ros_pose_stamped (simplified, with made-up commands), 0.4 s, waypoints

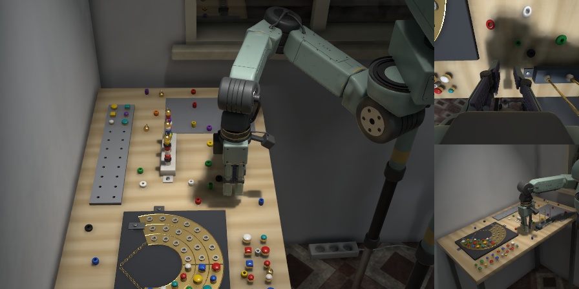R 569 49 839, 0 0 -100, -2 -100 0, 27. Camera 652 953 1731, -4 -76 -65, -100 3 2
pose: {position: {x: 0.5689, y: 0.0486, z: 0.8395}, orientation: {x: 1.000, y: -0.012, z: 0.000, w: 0.001}}
gripper: {position: 0.0273}

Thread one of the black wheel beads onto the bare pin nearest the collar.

pose: {position: {x: 0.5771, y: 0.0331, z: 0.8504}, orientation: {x: 0.999, y: 0.048, z: 0.000, w: -0.003}}
gripper: {position: 0.0223}
